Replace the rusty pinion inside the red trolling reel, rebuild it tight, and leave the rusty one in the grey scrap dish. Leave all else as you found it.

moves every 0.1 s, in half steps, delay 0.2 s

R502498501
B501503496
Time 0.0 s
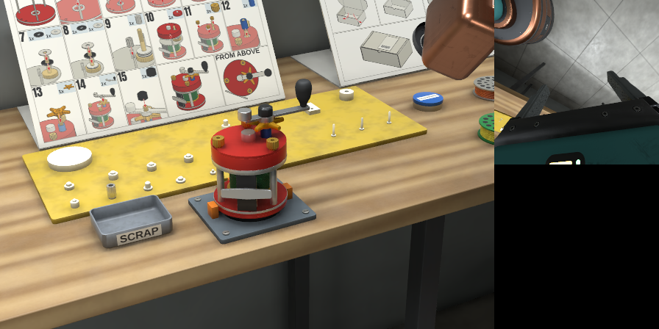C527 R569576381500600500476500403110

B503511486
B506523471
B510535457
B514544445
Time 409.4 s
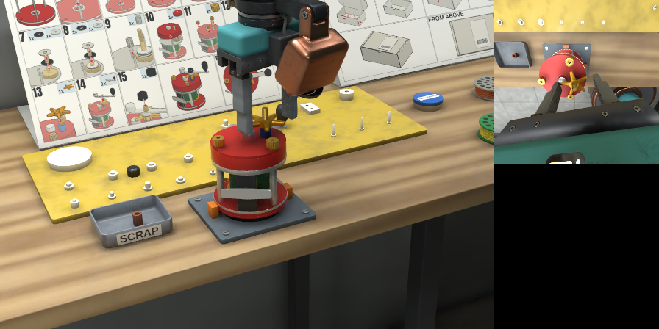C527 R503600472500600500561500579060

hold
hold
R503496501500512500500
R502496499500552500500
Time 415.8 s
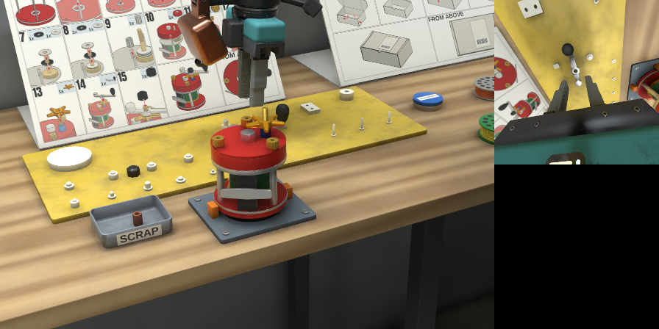C527 R497614523492599494542498409032

hold
hold
R501502498501500498500
R500508500500500496500
R500522500
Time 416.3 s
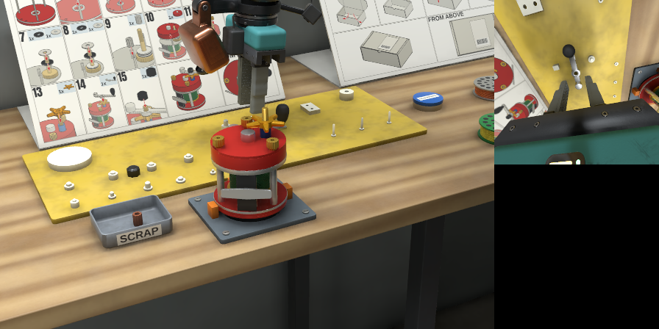C527 R497616523492600494543498410032

R502534501
R503542499501500498500
R503544499
R503538499
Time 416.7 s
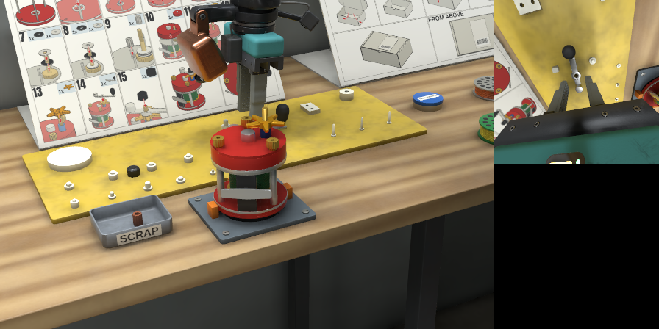C527 R497620523494600494543497410032

R503530499
hold
hold
hold
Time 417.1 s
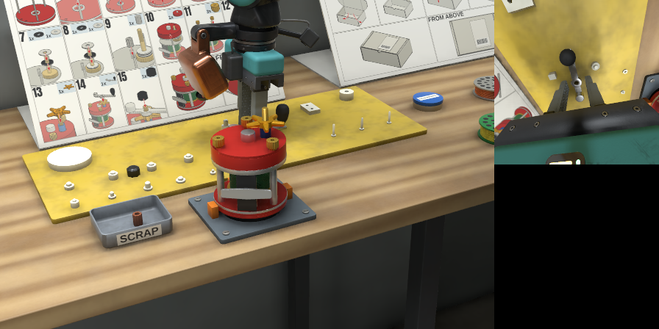C527 R497626523494600494543497410032

hold
R500498500500500500480
hold
hold
hold
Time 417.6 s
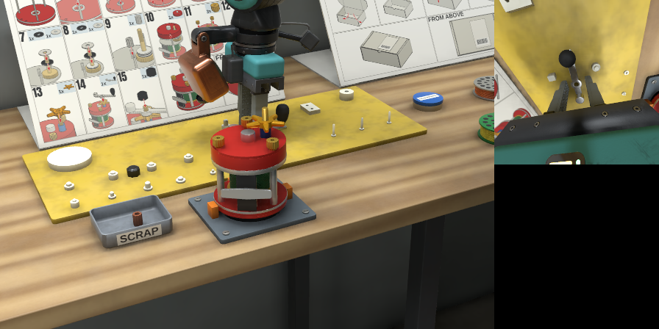C527 R497626523494600495543497410019

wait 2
R503476499
R503452499
R503414495
R503386488
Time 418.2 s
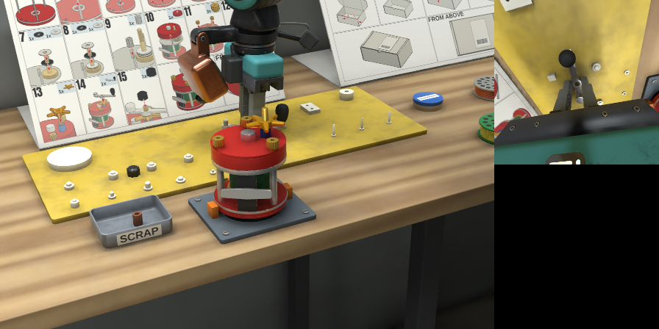C527 R497625523494600494543497410019

R505364476501500498500
R506354459504500497500
R510358432504502495500
R513374404504502495500
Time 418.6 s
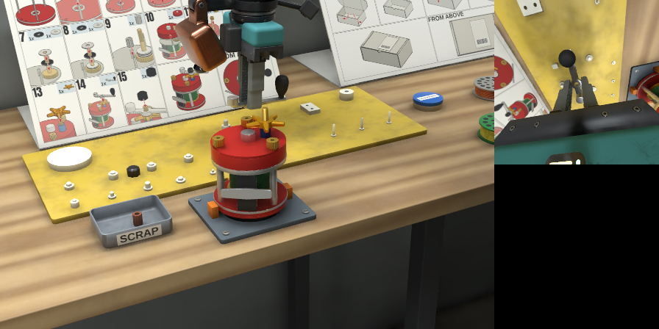C527 R497608521494600495543498410019

R515404376
R517434356504500497500
R518464343502500496500
R518482338503500495500
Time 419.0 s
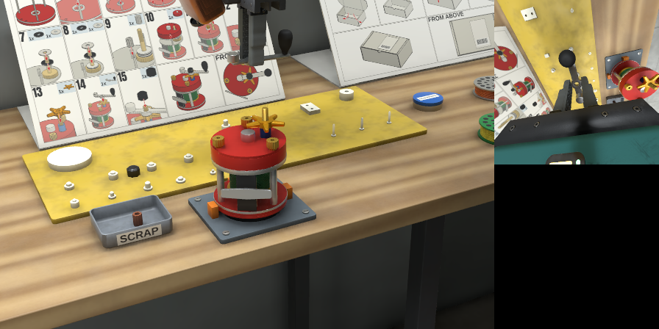C527 R499589504497600498542499409019

R517494345
R516502362502502496500
R513516396
R511530434501500498500
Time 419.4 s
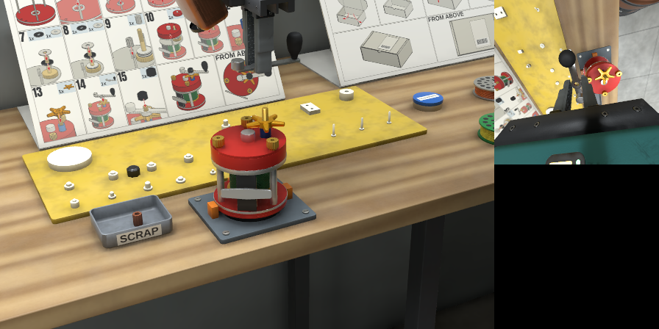C527 R501587483499600499542500409019

R506528468
hold
hold
hold
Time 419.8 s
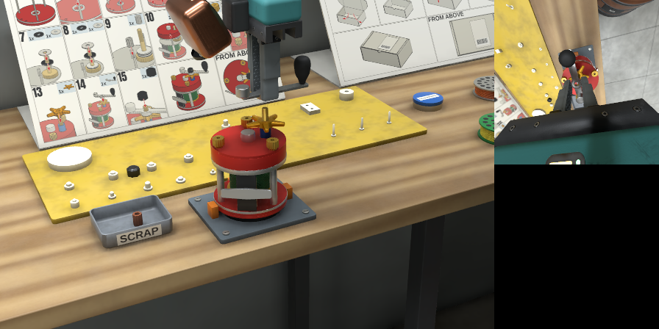C527 R502591472500600500542500409019

hold
hold
R502498501497500501500
R502498501496500500500
R502502501
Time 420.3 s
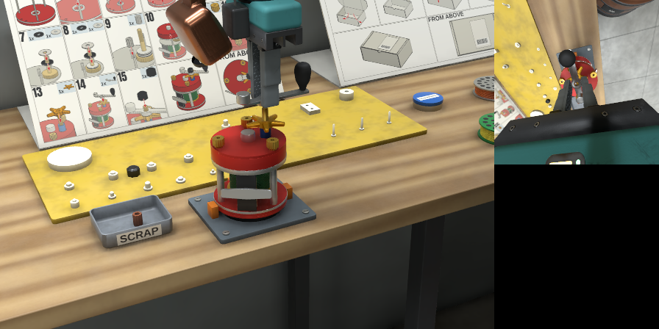C527 R502592472500600500542500409019

R504506502
R504508500
R504508500
R503508499
